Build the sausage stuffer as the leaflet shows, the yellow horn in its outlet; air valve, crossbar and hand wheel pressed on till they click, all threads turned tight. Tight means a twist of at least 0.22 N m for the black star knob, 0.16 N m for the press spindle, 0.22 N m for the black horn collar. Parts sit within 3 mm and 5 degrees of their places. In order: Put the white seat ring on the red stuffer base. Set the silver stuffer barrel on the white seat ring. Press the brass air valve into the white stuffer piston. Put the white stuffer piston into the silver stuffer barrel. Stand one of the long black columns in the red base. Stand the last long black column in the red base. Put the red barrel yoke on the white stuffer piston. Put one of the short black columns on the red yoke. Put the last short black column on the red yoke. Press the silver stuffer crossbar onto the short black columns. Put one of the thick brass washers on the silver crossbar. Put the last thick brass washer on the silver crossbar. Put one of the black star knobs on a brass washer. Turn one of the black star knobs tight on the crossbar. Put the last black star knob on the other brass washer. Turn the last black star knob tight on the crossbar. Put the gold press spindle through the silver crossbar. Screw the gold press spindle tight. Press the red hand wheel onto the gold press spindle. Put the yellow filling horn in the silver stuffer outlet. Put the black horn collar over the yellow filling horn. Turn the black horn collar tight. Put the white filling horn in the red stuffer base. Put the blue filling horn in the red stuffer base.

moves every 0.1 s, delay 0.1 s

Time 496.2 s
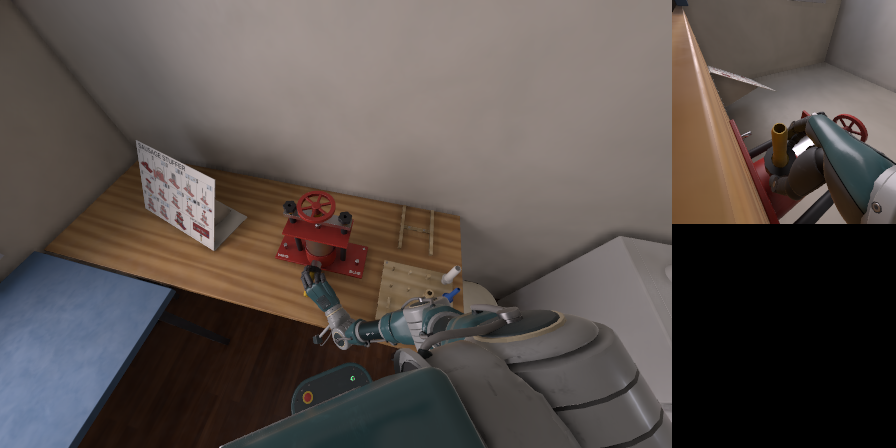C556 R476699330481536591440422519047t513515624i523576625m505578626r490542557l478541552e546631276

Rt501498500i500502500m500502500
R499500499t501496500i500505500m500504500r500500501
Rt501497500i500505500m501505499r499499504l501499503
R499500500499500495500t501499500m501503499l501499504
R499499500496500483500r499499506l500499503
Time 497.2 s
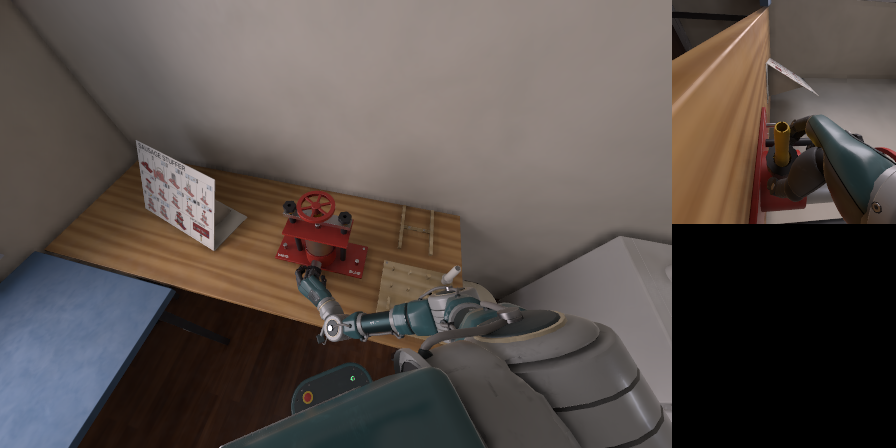C556 R476699331507553584409470527056t514511624i523582625m506582625r490540565l478539558e558627280

R496499501490499461500e488497514
R496500500489500458500l501500501e473498518
R496501500487500453500e458499519
R495502499486500450500e444500516
R496502499487500449500t501502500i500498500m500499500e434499511
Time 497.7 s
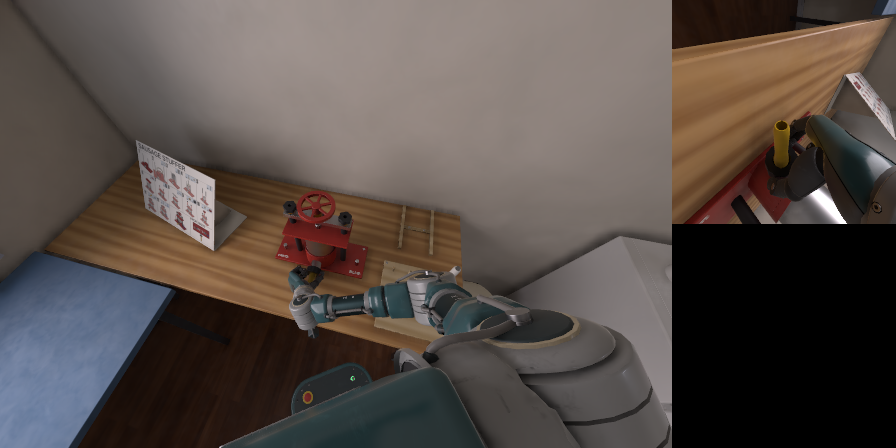C556 R475699331547549573415548523056t514511624i523582625m506582625r490540566l479539559e548625288

R497501499488500455500t501506500i500495500m500495500
R498500499490501464500
R500500499495501479500t500500501i500495500m500495500
R500500499499501492500i500495500m500495500
Rt499498500i500495500m500495500
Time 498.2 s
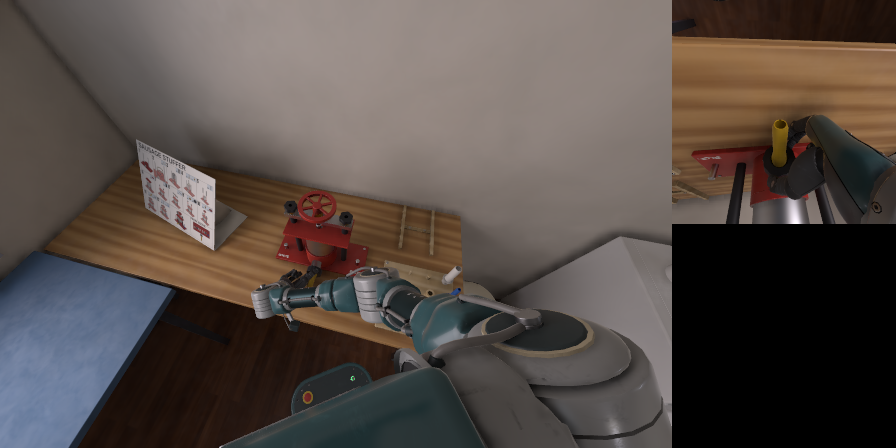C556 R475699330569523568460591509049t515513625i523577625m506577625r490540566l479539559e520624290

Rt500506499i500498499m500498499r500500499
R502498500502500510500t500513498i500495499m500496498r500500497l500500498
R503498499506500523500t501519498i499492499m500493498
R504498499510500536500t501517498i499492499r500500497l501500497
R505499499512500545500t502518497i499491498m500491498r500500497
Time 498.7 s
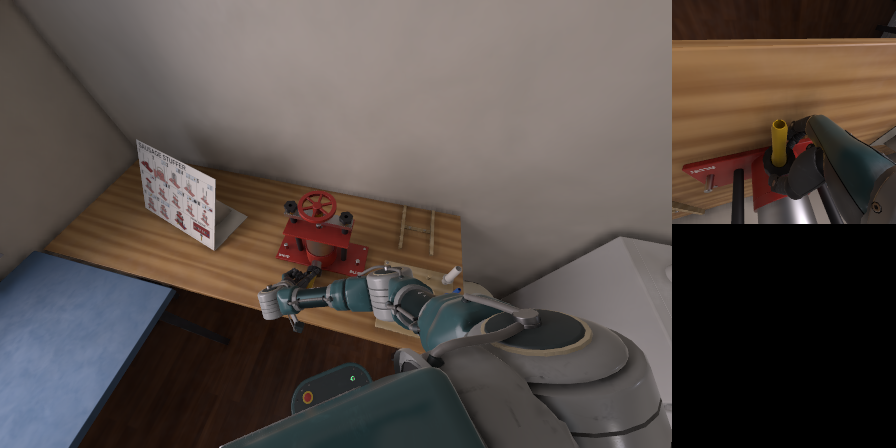C556 R475699330561537570435574517044t514515624i523575625m506575625r490540564l479539557e534625291

R506499498513500549500t503518497r500500497l501500498
R506500498513500549500r500500497l500500498
R506502498512500546500r500500497l500500498e542500481
R505503498511499541500e527501483
R505504498510499538500t504518497i499491499r500501497l500501498e515503485
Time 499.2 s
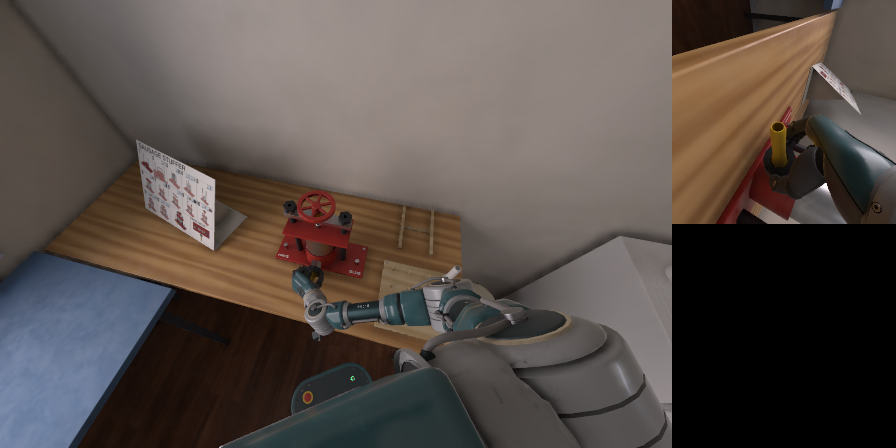C556 R475698331524556579404502528044t513516624i524575625m506575625r490540560l479539554e556626285

R505504498510499538500e502505488
R504505498510499538500e489507491
R503505498510499537500t505517497r499501499l500501498
R502505498509499534500
R500504498507498527500t503510499i499494499m500494499r500501499l500500499
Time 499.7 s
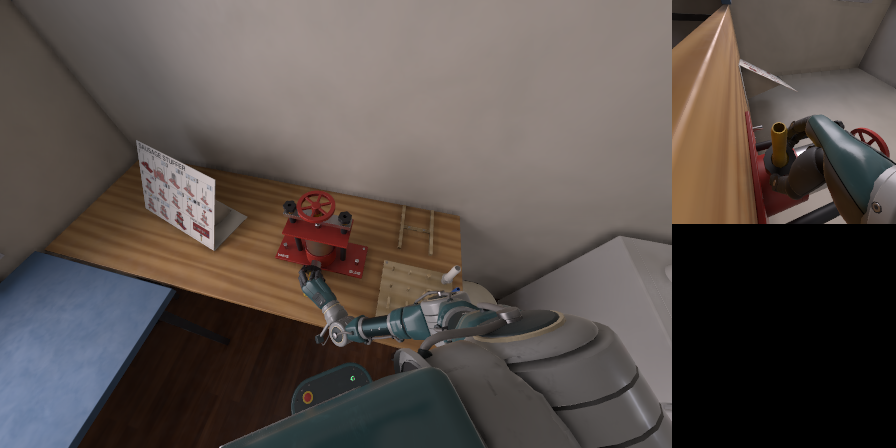C556 R476698331487541590431431522044t513517624i523576625m506576625r490541557l478541552e551630277

R499503498504498514500t500501500i500499500m500499500r501500500l500499501
R498502498t500499500i500501500m500501500r501499501
Rt500498500i500501500m500501500
Rt501498500i500502500m500502500
Rt501497500i500502500m500502500
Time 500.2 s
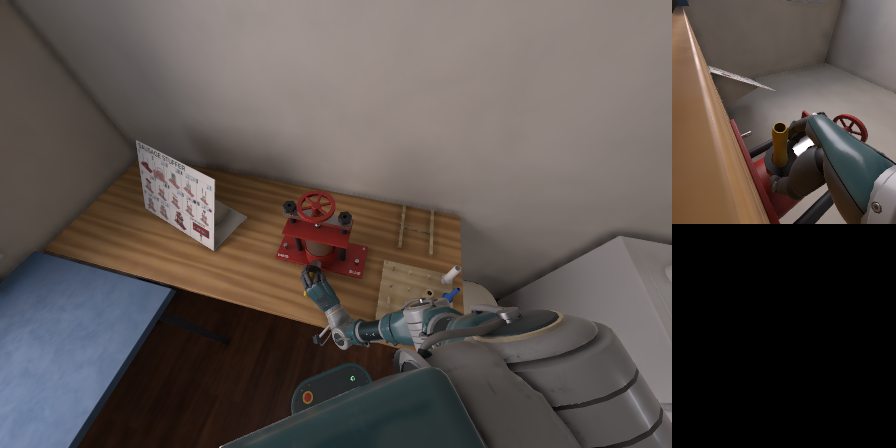C556 R476699331481536591440422518049t512514624i523578625m505578625r491540558l478540552e546631275

Rt501496500i500505500m501504500r500500502l501500502
Rt501497500i500504500m501505500l500500502
R500499499500500499500t502499500m501503500r499501505l501499505
R499499499497501490500m500501500r499500504l500499504
R499500500494501477500r499499503l500499504
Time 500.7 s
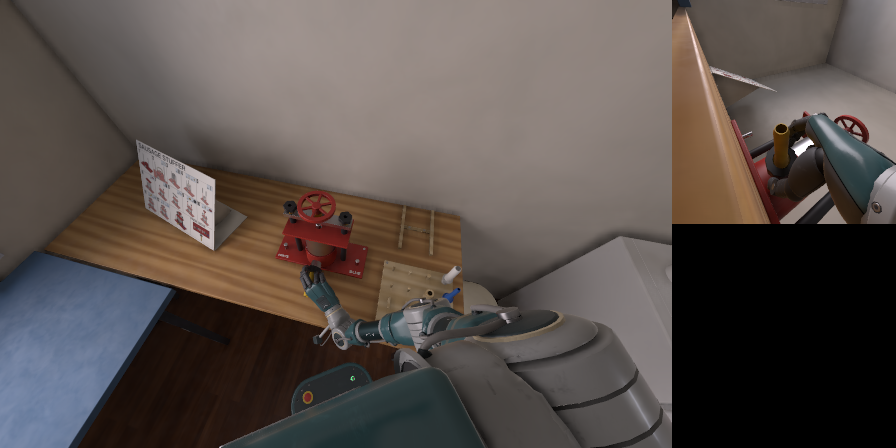C556 R476699330482537591438424519056t514511624i523582625m506583625r491541561l479539556e546631275

R498499500492500468500r500499503l500500502
R497498500491500463500r500500502l500500502e527488511
R496497500490500462500e514488517
R495498501490500462500r500501501e502491517
R496500500490499462500e491495515
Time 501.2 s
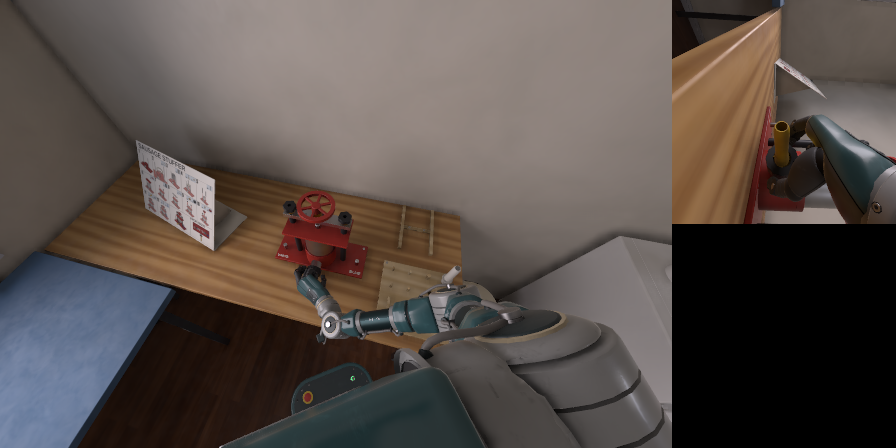C556 R476699331515555582405485528056t515511624i523582625m506583625r490540565l478539560e558625283

R496500500489499459500r500500501e479498517
R496500500488500455500e464499520
R495501500487500452500e450500518
R496502500487500449500e437499513
R497502499487501452500t500506501i500495500m500495500
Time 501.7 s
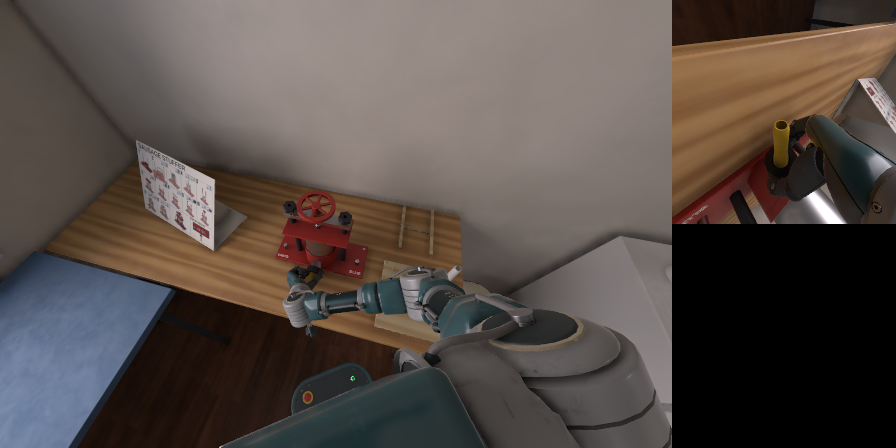C556 R475699331552545572421558520056t515511624i523582625m506583625r490540566l478539560e544625290

R497500499489501460500t500501501
R499500499493501473500m500495500
R500500499497501487500t499499500i500495500m500495500
Ri500495500m500495500
Ri500495500m500495500
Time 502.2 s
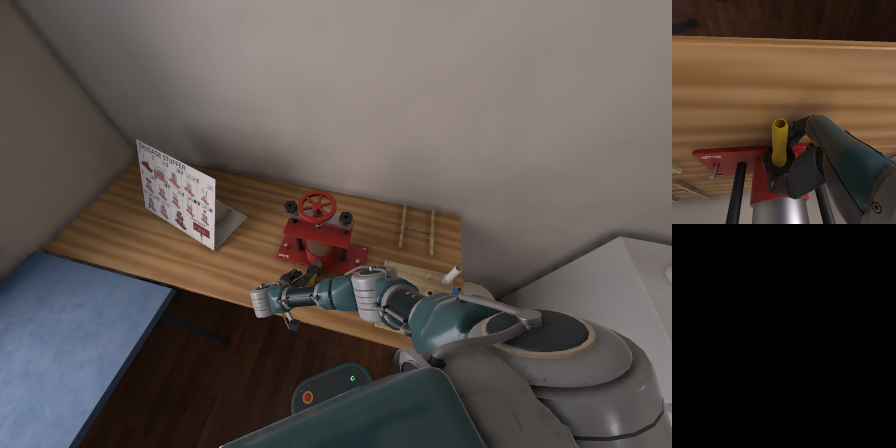C556 R475699330570523568461592509049t515512625i523576626m506576625r490540566l478539560e519624290

R501499500502500506500t500503500i500499500m500499500
R502498499505500517500t501509499i500497499m500497499r500500498l501500498
R503498499508500530500t501515498i499494499m500494498r500500497
R504498499511500542500t501517497i499492498m500492497l501500497
R505498498513500549500r500500497l501500497
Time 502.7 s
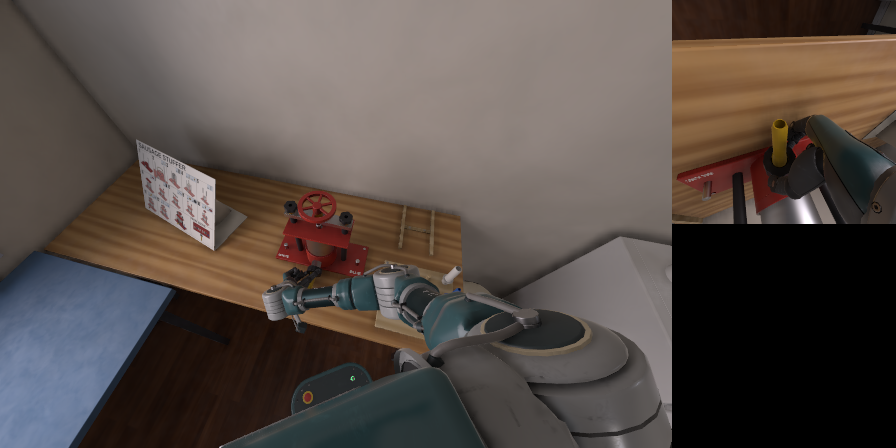C556 R475699331560538570434573517045t514514624i523574625m506575625r490540564l479539558e531625291

R505499498513500550500t502518497i499491498m500490498r500500497
R505500498513500547500t503518498l501500498e546500482
R505501497512499542500r500500497l500500498e532501482
R504503497511499539500e519503483
R504503497510499538500r500501497l500500498e506505486
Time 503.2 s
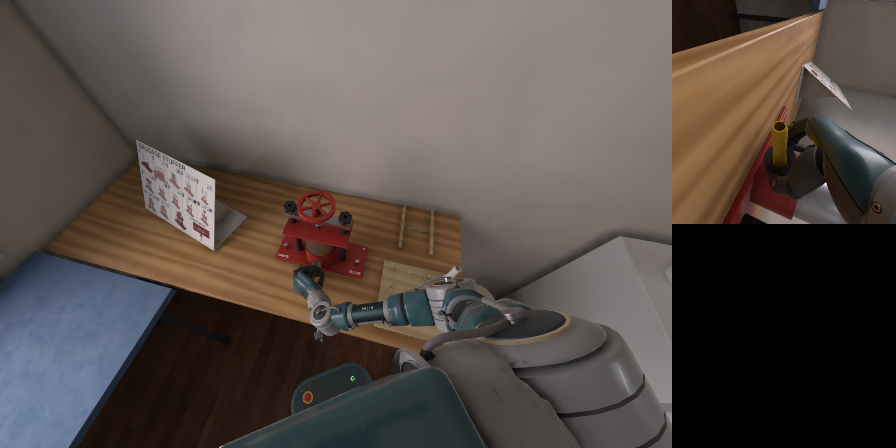C556 R476698331519556581404493527044t513515624i523574625m506575625r490540560l479539554e558625284

R504504497510499538500e494507489
R503504497510499538500e481510490
R502504497509499535500t505517497r499501498l500501499e471512489
R501504497508499531500t504514498i500492499m500491498e463513488
R500503497505499520500t501505500i500497500m500497500r500500499
